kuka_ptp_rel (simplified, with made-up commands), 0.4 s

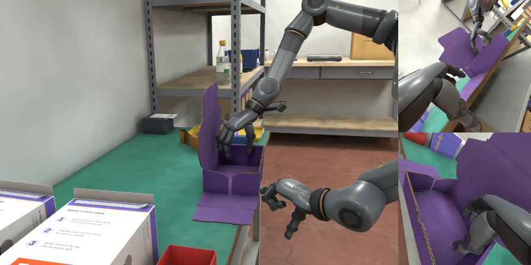R joints 109 40 -139 100 -9 -11 138, 573 3 835, 6 4 -100, 76 64 8, 60, tips 16 9 123, 27 85 125, 6 85 124, -16 85 121. L joints -29 86 -24 126 71 24 -22, 429 293 792, 55 -28 -79, -62 50 -61, 71, tips 17 13 122, 29 -106 124, 6 -44 74, -13 -40 67. Torso joints 609. Base. Camera 364 1070 1199, 29 -92 -27, -96 -29 -3

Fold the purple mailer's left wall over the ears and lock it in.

R: PTP_REL {A1 -7.13, A2 -3.93, A3 1.73, A4 -8.06, A5 0.04, A6 4.21, A7 -3.64}
R: GRIP(60.3)
L: PTP_REL {A1 7.33, A2 -16.03, A3 -14.68, A4 -18.29, A5 -12.48, A6 15.81, A7 7.70}
L: GRIP(70.5)
